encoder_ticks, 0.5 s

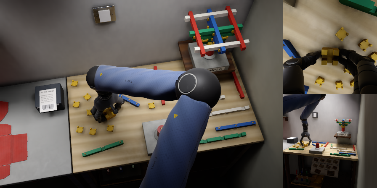R joints 115 10 -126 107 -53 16 45, 692 55 27, -1 2 -100, -75 66 2, 56, tips 0 -40 177, 15 38 178, -15 38 178. Torso joints 573. Base. Camera 169 -286 1343, 44 15 -88, 30 -95 -1
3359,2160,618,3262,1447,2225,2565,56,0,-40,177,15,38,178,-15,38,178,573,0,0,2048

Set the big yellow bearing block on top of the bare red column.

3359,2160,618,3262,1447,2225,2565,30,0,-28,174,15,29,176,-15,29,176,573,0,0,2048
